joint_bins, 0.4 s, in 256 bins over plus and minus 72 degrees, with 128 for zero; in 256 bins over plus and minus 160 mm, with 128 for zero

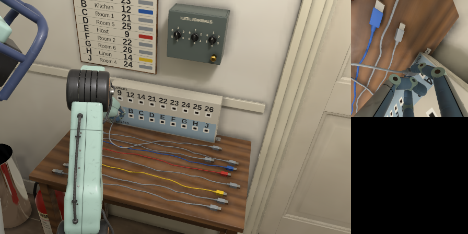R joints -23 17 95 -28 32 43, 582 187 69, 47 1 -88, 88 -2 47, 18, tips 0 25 109, 13 4 143, -13 3 142. Torso joints 83. Base. Camera -409 -289 843, 80 17 -57, 24 -97 6

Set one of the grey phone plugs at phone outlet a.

130 132 123 130 129 127 7 128 128 128 128 128 128 128 128 128 128 128 128 128
